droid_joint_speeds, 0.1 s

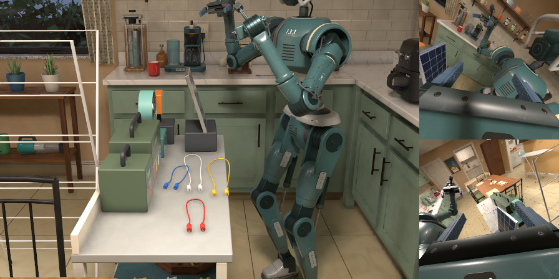R joints 16 57 58 123 -58 92 4, 293 -344 1373, 64 74 -20, 73 -67 -16, 110. L joints 51 34 -10 110 -44 88 -9, 334 120 1335, -37 -92 -13, -88 29 38, 110. Torso joints 489. Base. Camera 1112 1719 1494, -34 -89 -31, -93 36 0

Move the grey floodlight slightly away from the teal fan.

[0.00, 0.01, 0.01, 0.02, 0.01, 0.00, 0.02, 0.00, -0.01, 0.01, 0.02, 0.02, 0.01, 0.00, 0.00, 0.00, 0.000, 0.003, -0.040, 0.04]
